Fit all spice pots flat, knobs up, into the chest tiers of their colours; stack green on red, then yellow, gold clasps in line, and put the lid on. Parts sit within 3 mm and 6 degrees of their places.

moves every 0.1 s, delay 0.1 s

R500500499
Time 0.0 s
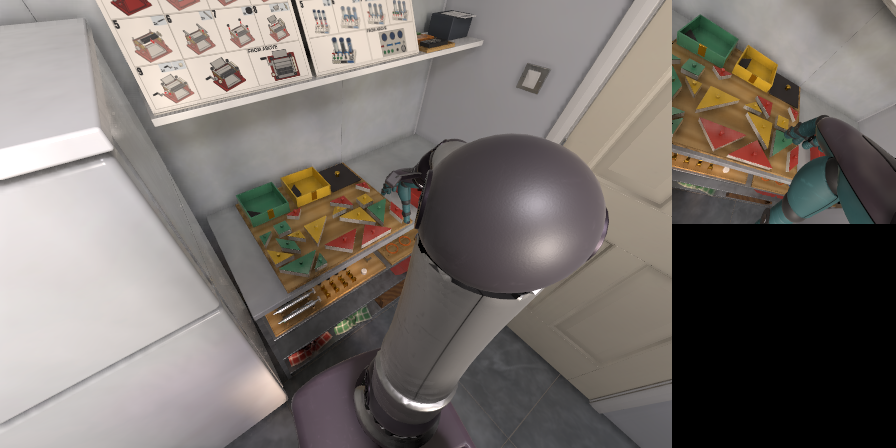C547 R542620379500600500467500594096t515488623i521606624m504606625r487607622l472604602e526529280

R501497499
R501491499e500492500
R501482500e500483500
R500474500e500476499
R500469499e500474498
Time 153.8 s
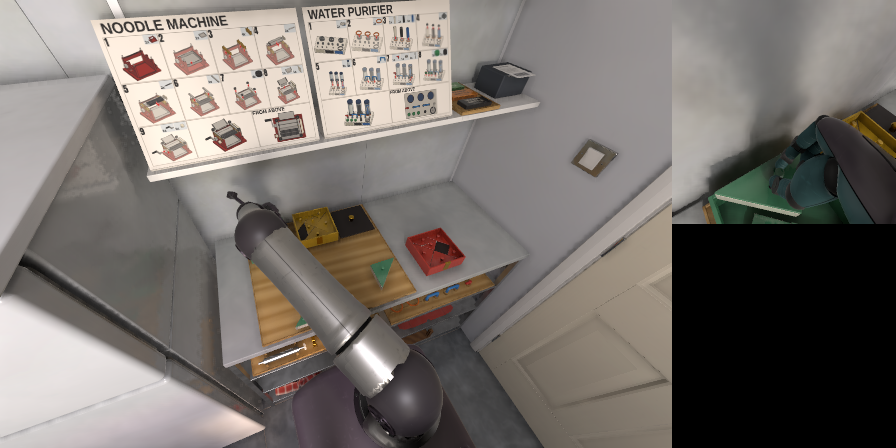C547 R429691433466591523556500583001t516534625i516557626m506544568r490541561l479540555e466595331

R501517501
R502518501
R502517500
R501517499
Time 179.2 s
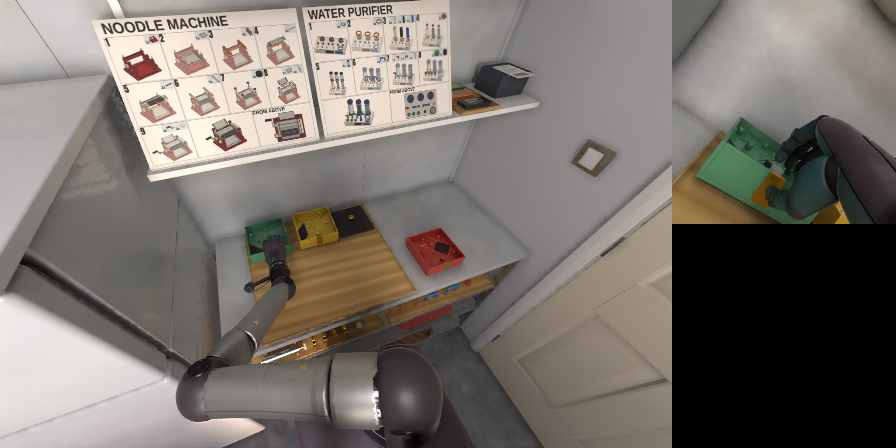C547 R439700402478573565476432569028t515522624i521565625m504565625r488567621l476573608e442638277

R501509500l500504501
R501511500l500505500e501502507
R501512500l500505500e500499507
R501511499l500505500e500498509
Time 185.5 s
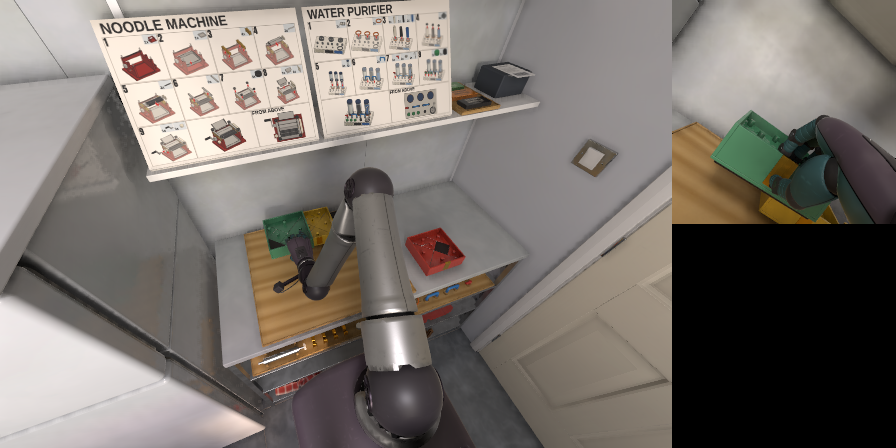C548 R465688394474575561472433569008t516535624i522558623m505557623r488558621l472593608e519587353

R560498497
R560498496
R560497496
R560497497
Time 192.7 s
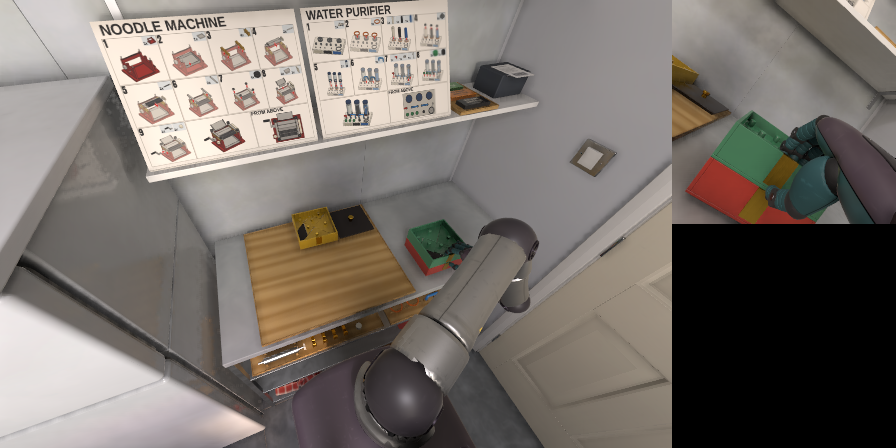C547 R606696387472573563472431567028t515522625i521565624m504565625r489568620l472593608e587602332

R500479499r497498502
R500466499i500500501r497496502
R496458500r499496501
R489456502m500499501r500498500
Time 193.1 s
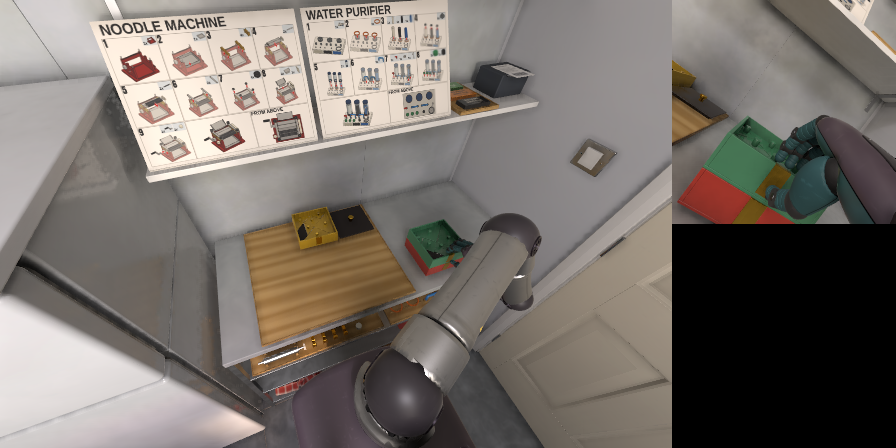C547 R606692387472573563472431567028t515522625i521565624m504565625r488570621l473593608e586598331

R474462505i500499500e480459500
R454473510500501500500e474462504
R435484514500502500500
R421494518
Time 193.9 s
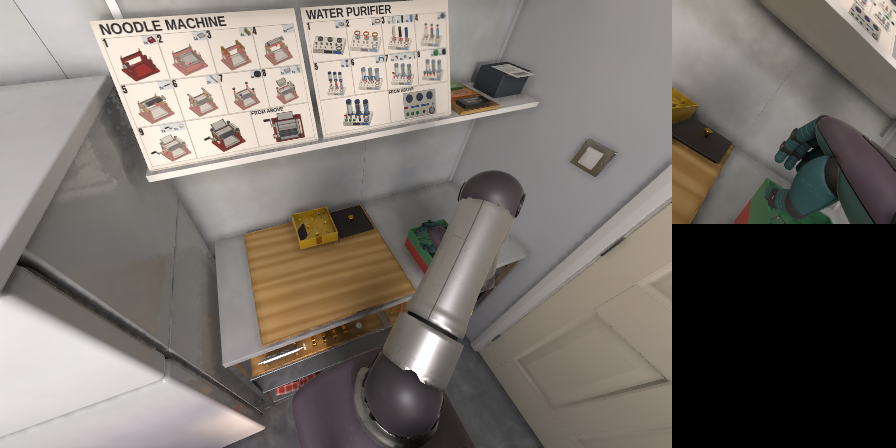C547 R576676395474573563474431568027t515522625i521565625m504564626r487567622l472593608e567576337

R412512519500502499500
R412513519
R412513518500502500500
R413513518500502500500
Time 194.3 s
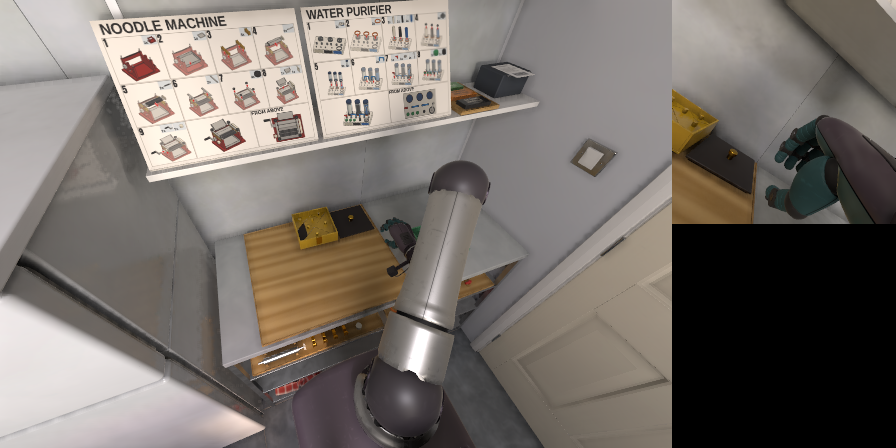C547 R543681404476573564475432568027t515522625i521565625m504564626r487567622l472593608e555576343

R413512519500503500500
R413513519
R414513519500502500500
R417515518500502500500
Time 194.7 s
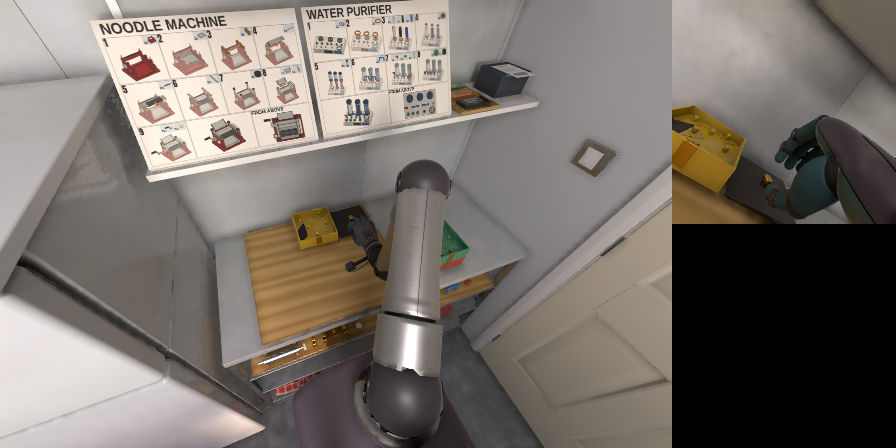C547 R514685411478573565477432569027t515522625i521565625m504564626r487567622l472593608e541580349

R428519515
R446526511500502499500
R466528506
R484525503
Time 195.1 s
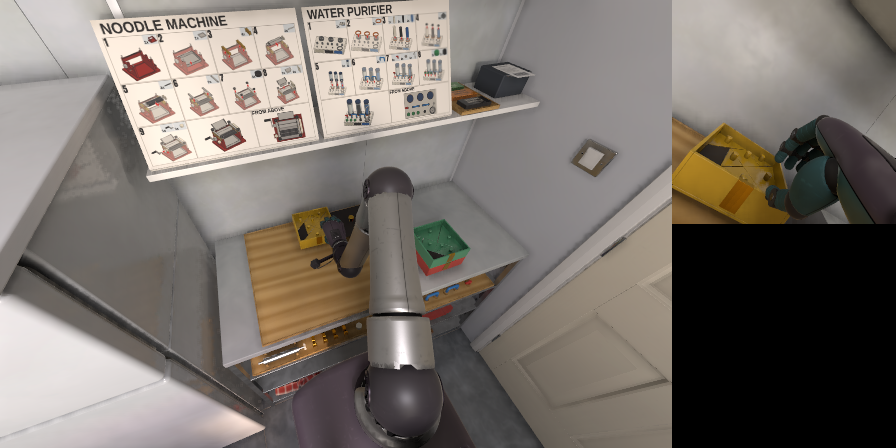C547 R490692417479573565478432570027t515522625i521565625m504564626r487567622l472593608e527588354

R494517500
R499509500
R501504499
hold
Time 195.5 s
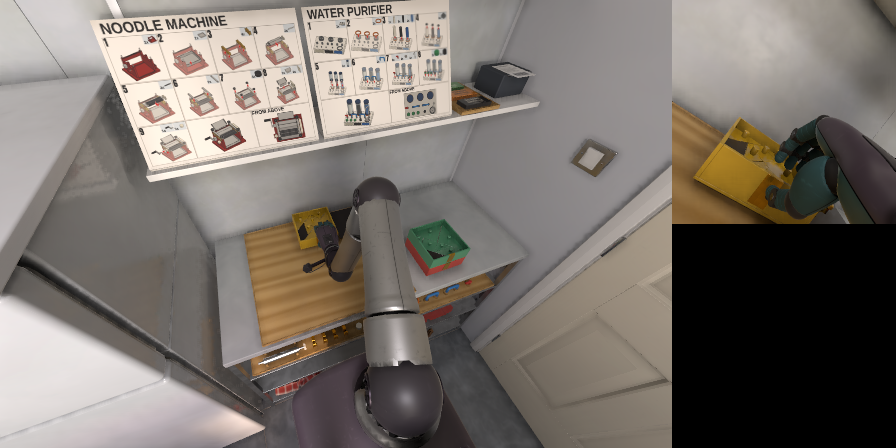C547 R485699418480573565478432570027t515522625i521565625m504564626r487567622l472593608e523595356

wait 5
R501499500
hold
hold
R502502499501500501500
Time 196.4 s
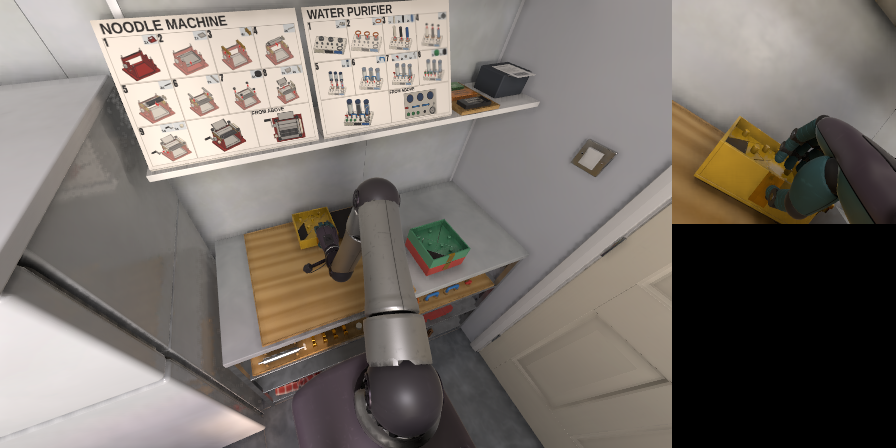C547 R485699418480573565478432570027t515522625i521565625m504564626r487567622l472593608e523595356

R502505499
R502509499
R501511499
R500512499
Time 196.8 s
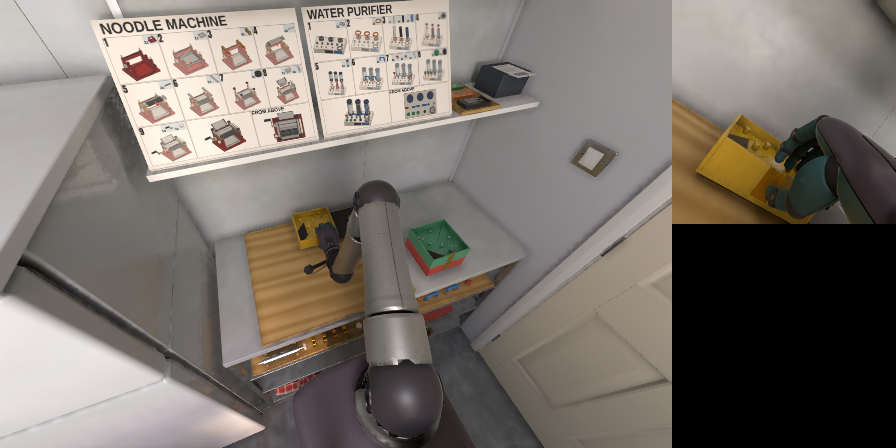C547 R486701418480573566479431570027t515522625i521565625m504564626r487567622l472593608e524597356

R500511499
R500508500
R500506499
hold
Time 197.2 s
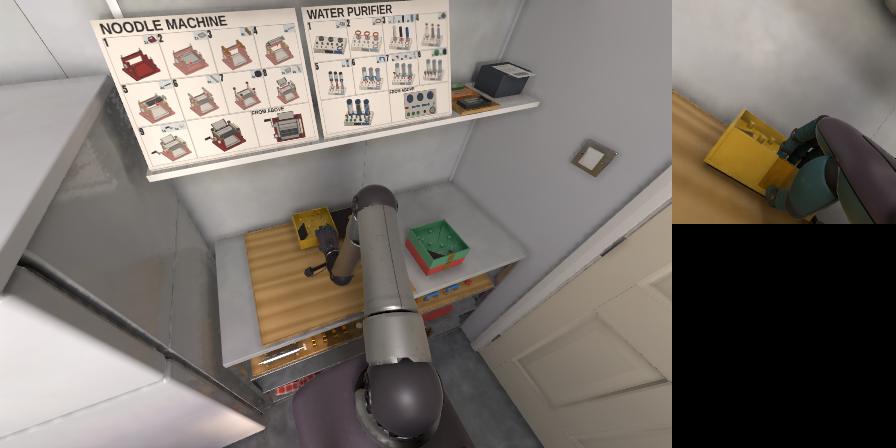C547 R486705418479573566479431569027t515522625i521565625m504564626r487567622l472593608e523601357

hold
hold
Rt500508500i500494500m500493500r500493500
Rt500520498i500487496m500487494r500492500
Rt502524495i500487495m500487494
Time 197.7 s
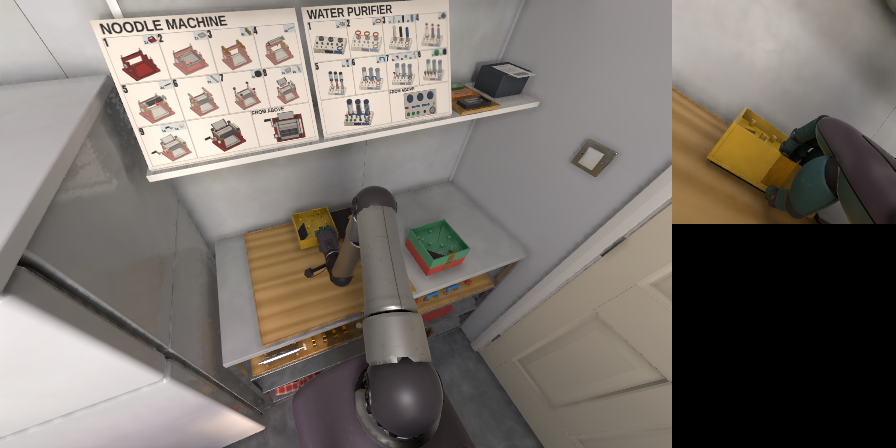C547 R486706418480573566479431569025t515524625i521564625m504563626r487566622l472593608e523602357

Rt503525493i499487495m501488493
Rt504529488i499487494m501488493
R501499499r500497499
R501499499t503529487r500496498
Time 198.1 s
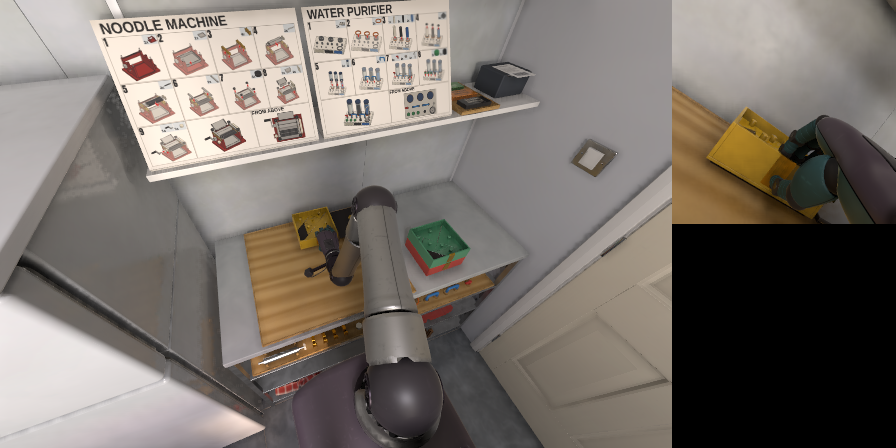C547 R486706418480573565478432570008t515535624i522558623m504557623r487560622l472593608e523602357

Rt503528488r500495498
Rr501494497
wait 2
R501498498
R502496496501499500500
R503493494501498500500
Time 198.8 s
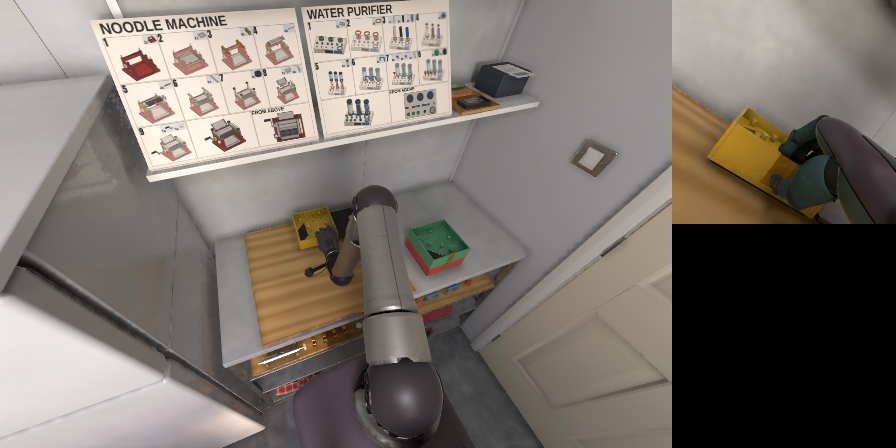C547 R486706418479574565478432570007t515535624i522558623m504557623r488559621l472593608e523602357

R504489492
R504482491502497501500
R504477490
R507471489503497501500
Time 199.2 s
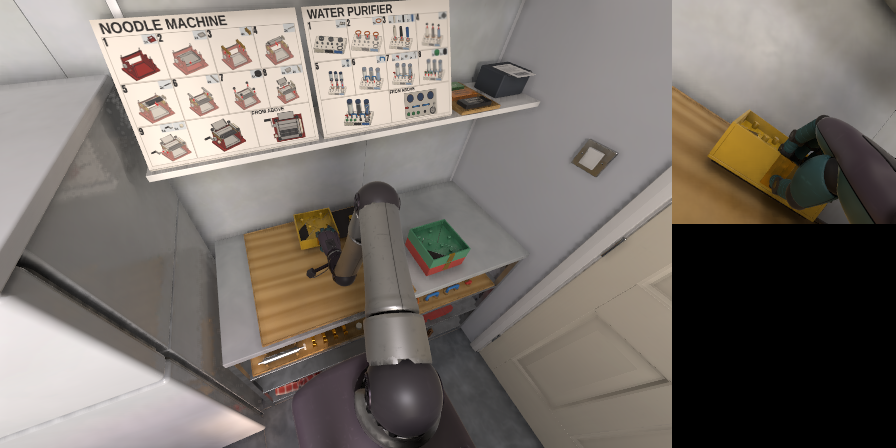C548 R487703415478574563476433570008t516535624i522558623m504557623r488558621l472593608e524599356

R511470489
R518470489
R525472490
R534474490502499500500
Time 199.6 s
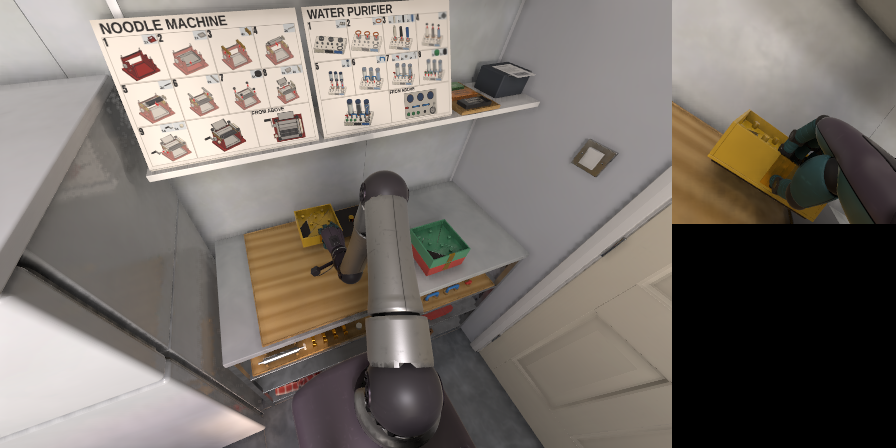C548 R490695412476574563475433569008t516535624i522558623m504557623r488558621l472593608e527590354

R542476491
R549478491501499501500
R552480491
R553480490502499501500
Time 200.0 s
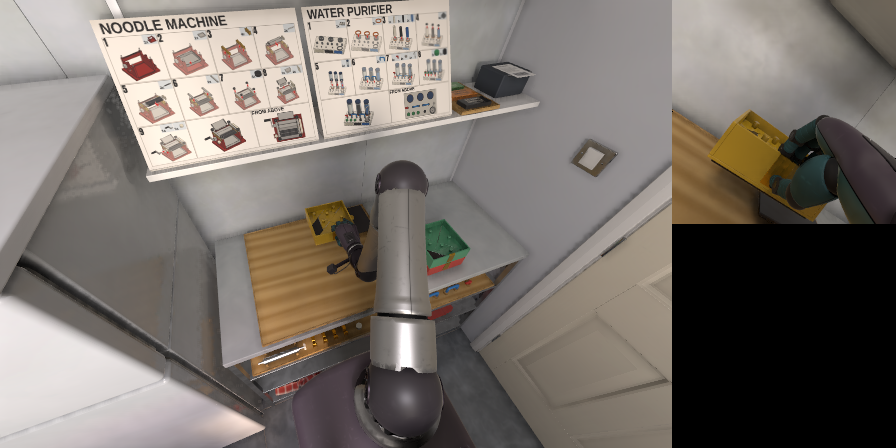C548 R504687409476574563474433570008t516535624i522558623m504557623r488558621l472593608e533581351

R554481490
R554481490502499500500
R554482490
R554483490501499501500
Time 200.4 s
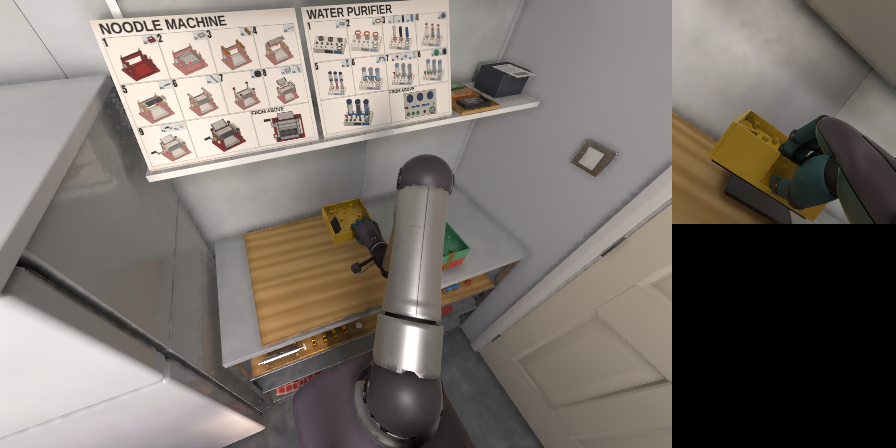C548 R522681406476574562473433569008t516535624i522558623m504557623r488558621l472593608e542575346

R554486489
R555489489502499501500
R556492488
R557493487502499500500
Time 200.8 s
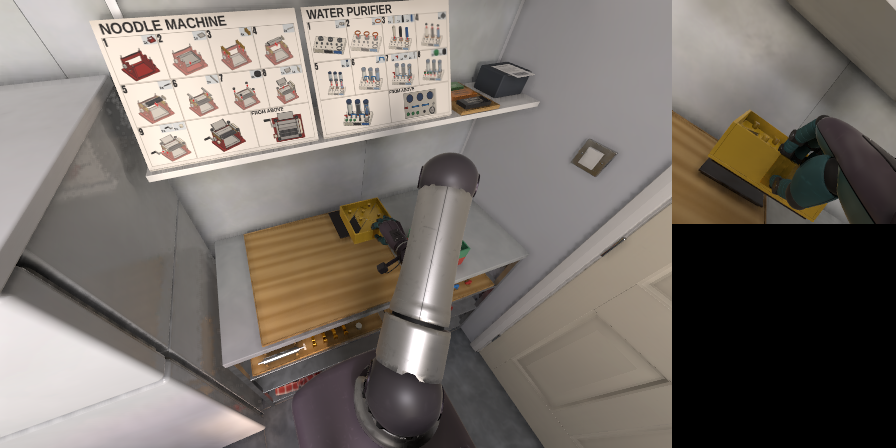C547 R538678403475575562473434570008t516535624i522558623m504557623r488558621l472593608e551572342

R557495486
R557496486502499501500
R557497486502499501500
R557497486
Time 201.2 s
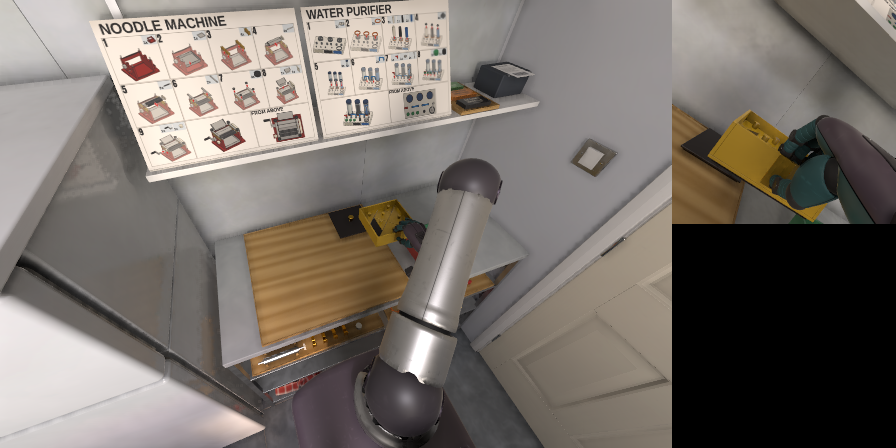C547 R559677398474575561472434569008t516535624i522558623m504557623r488558621l472593608e559573339

R557497486502499500500
R556496486
R556496486503499501500
R556496486
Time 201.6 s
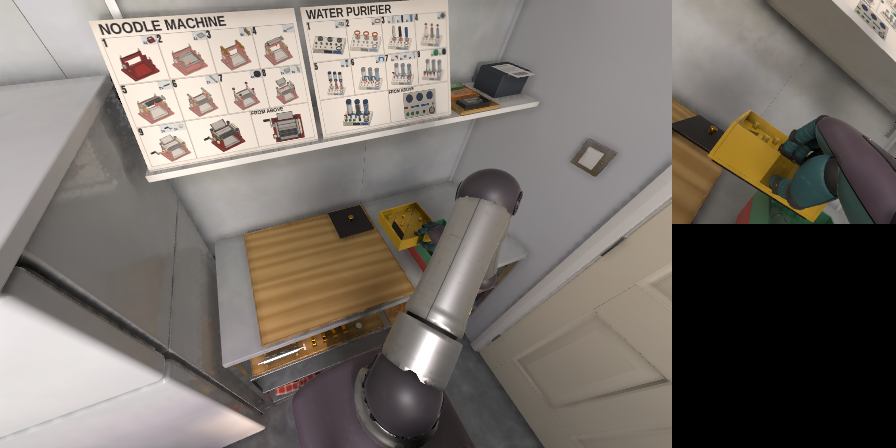C547 R576676395474575561471434569008t516535624i522558623m504557623r488558621l472593608e568576336

R556497487503499501500
R552498487
R547499488
R538500490
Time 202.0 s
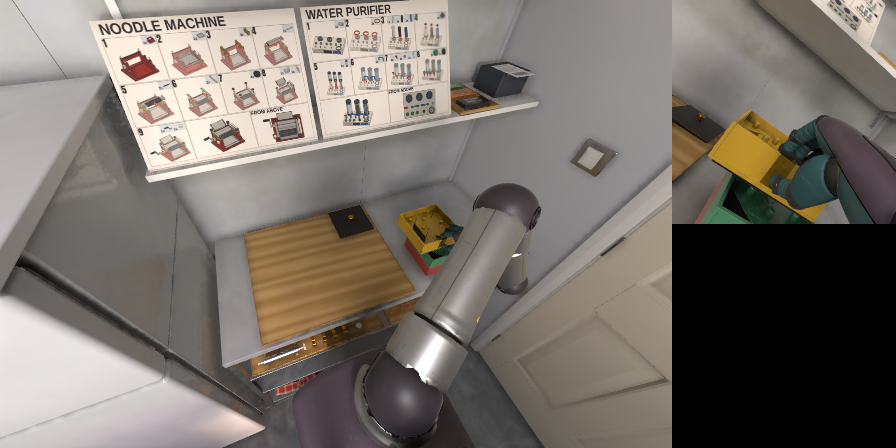C547 R596676390472574561470433568008t516535624i522558623m504557623r488558621l472593608e576581333

R529501492
R518501494
R509501496
hold
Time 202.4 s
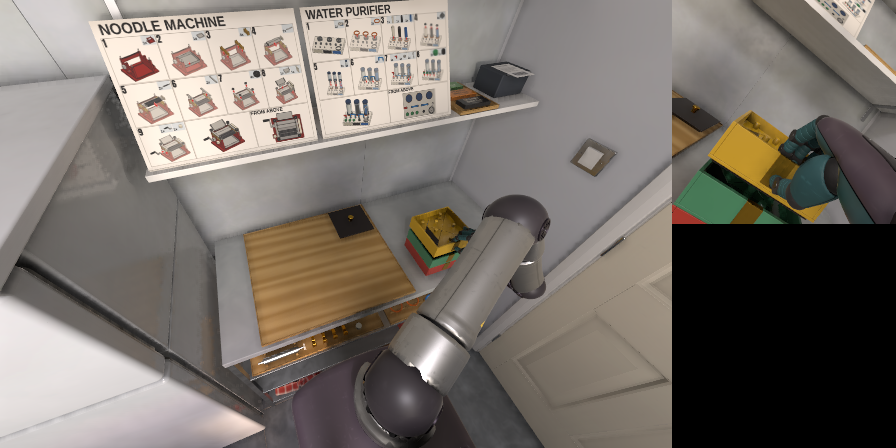C547 R606678388472574561470433568008t516535624i522558623m504557623r488558621l472593608e582586330

hold
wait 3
R499497498502499501500
hold
hold
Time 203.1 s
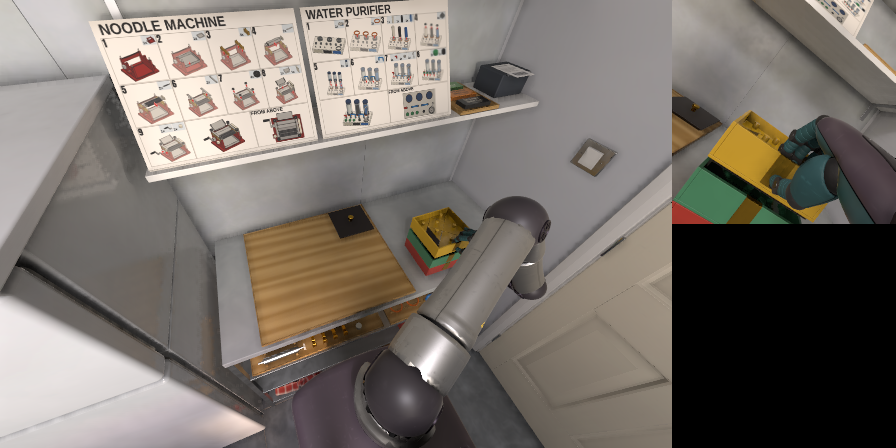C547 R606678388472574561470433568008t516535624i522558623m504557623r488558621l472593608e582587330

R499497498
hold
hold
R499500498504501501500
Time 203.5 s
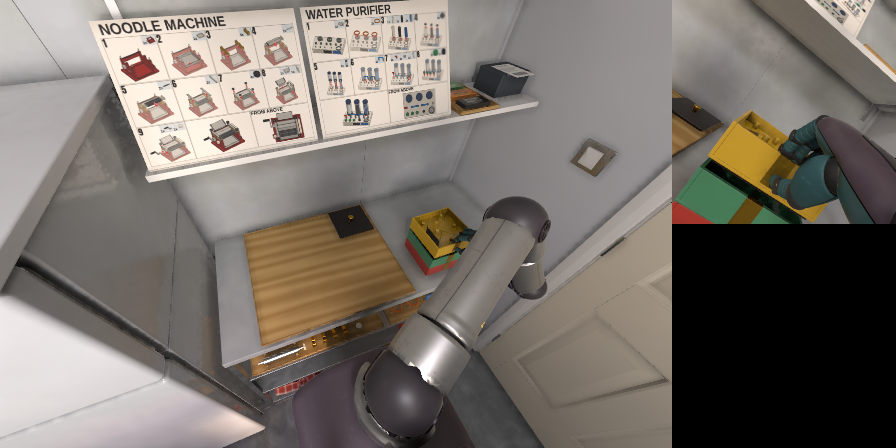C547 R606678388472574561470433568008t516535624i522558623m504557623r488558621l472593608e582587330

R500502498506502502500
R500505498506502502500
R500505498505501502500
R500505498
